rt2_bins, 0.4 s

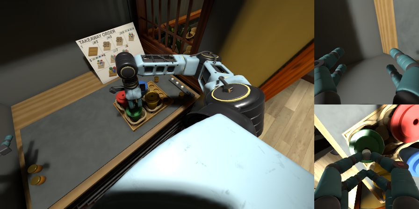R 391 -194 1017, 0 0 -100, 82 -57 0, 11, tips 19 -13 130, 19 14 132, -19 6 128, -19 -5 128. L 574 246 1129, 91 -28 -30, -23 26 -94, 83, tips 19 50 131, 19 -49 131, -19 -50 131, -19 50 131. Base. Head -45 57. Camera 103 -50 1475, 38 -39 -84, -71 -71 0

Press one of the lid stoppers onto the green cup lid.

0 128 128 116 128 128 130 255 128 128 128 128 128 128 128 128 128 128 128 128 128 128 128 128 128 128 65 128 128 128 128 128 128 128 128 128 128 128 128 128 128 128 128 128
